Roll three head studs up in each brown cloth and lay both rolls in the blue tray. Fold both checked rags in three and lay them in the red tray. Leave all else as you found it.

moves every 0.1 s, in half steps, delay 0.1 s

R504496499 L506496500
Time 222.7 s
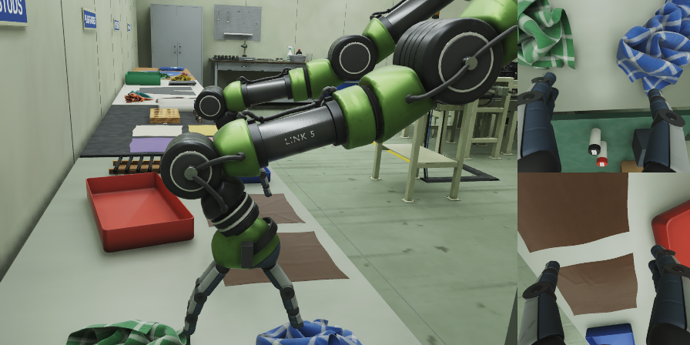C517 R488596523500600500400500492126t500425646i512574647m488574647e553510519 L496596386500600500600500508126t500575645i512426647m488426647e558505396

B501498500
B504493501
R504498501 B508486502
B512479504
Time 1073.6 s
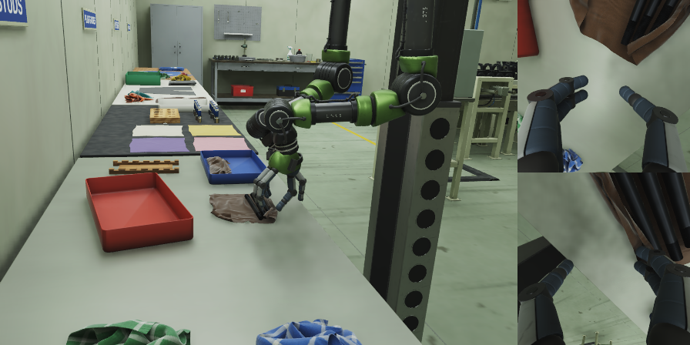C517 R521619586506600502405505531089t500446646i512553647m488552647e562531642 L509606532469594485583534543045t500532646i512470646m488470647e596531534

R511502504
R517502506
R521502507
R523502508
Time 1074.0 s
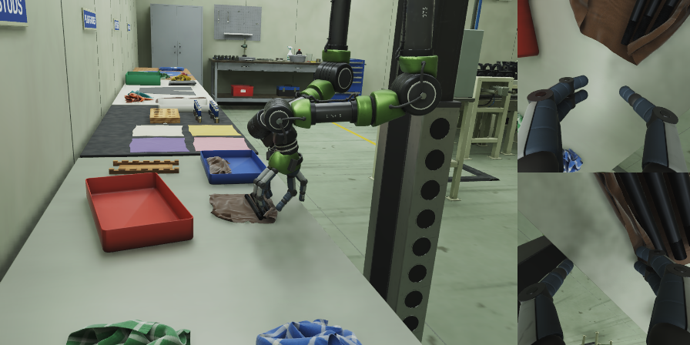C517 R523619586506600502405505531089t500446646i512553647m488552647e562531642 L509606532469594485583534543045t500532646i512470646m488470647e596531534

R523504508
R523502508
R521502507
R521502507
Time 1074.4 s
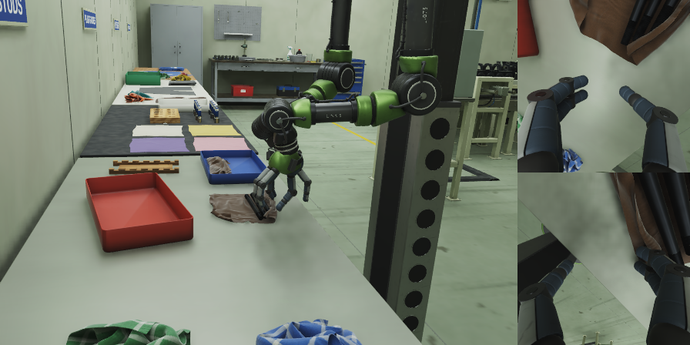C517 R526620587506600502405505531089t500446646i512553647m488552647e565531645 L509606532469594485583534543045t500532646i512470646m488470647e596531534

R523502508
R523502508
R523502508
R523502506i500499500
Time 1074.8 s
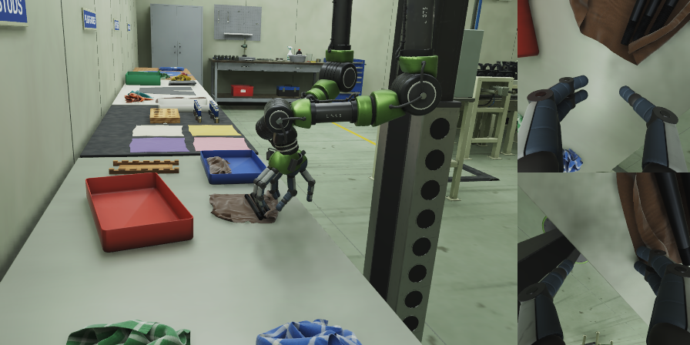C517 R529620588506600502405505531090t500446646i512554647m488552647e566531646 L509606532469594485583534543045t500532646i512470646m488470647e596531534

R523500508
R523500508i500498500
R523500508
R521500507
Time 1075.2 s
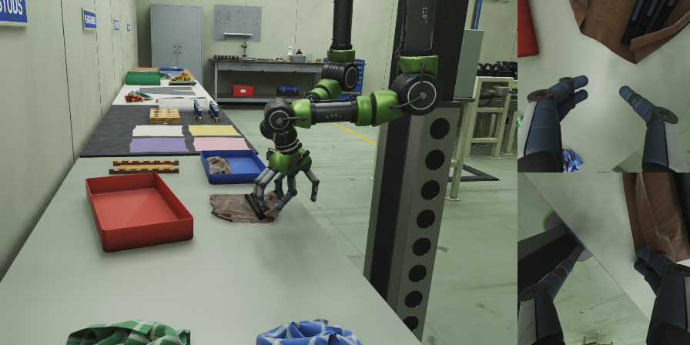C517 R532620589506600502405505531090t500446646i512553647m488552647e569531649 L509606532469594485583534543045t500532646i512470646m488470647e596531534

R523500508
R523500508
R523500508
R517500506
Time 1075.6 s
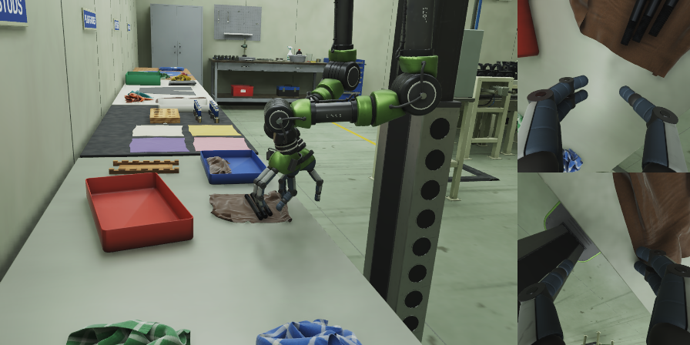C517 R536620590506600502405505530089t500446646i512553647m488552647e570530651 L509606532469594485583534543045t500532646i512470646m488470647e596531534

R511500504
hold
R504500501
hold
hold
